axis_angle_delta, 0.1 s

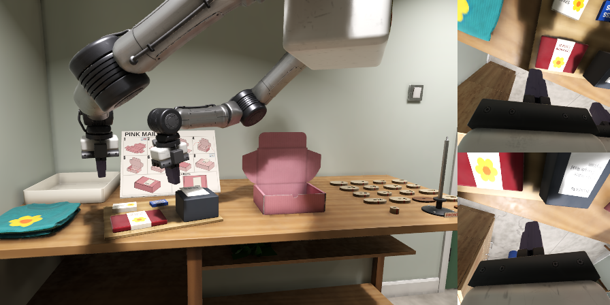R 436 22 161, -4 -15 -99, -35 -92 15, 0. L 620 119 184, 11 -9 -99, -62 -78 0, 0. Base. Camera -64 695 366, 43 -89 -15, -90 -43 1

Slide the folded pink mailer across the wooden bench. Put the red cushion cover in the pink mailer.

right position: 3.0 -2.2 0.9; rotation: -0.44 -0.12 -0.89 9.5
left position: 0.0 0.0 0.0
base: 0.0 0.0 0.0
